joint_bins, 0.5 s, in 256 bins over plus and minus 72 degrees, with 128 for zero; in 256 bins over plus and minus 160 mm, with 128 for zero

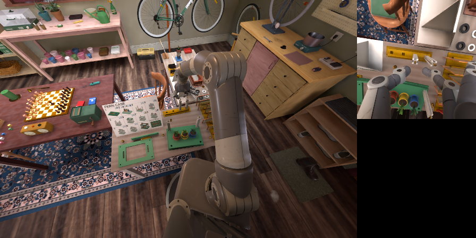R joints -25 46 8 84 -22 48 78, 645 336 222, 14 7 -99, 58 -81 2, 28, tips 0 -27 175, 30 122 159, 0 25 178, -30 124 157. Torso joints 892. Base. Head 16 58. Camera 6 176 946, 50 14 -85, 28 -96 0

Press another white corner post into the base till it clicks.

125 131 126 124 129 128 135 47 128 128 128 128 128 128 128 128 128 128 128 128 128 128 128 128 128 128
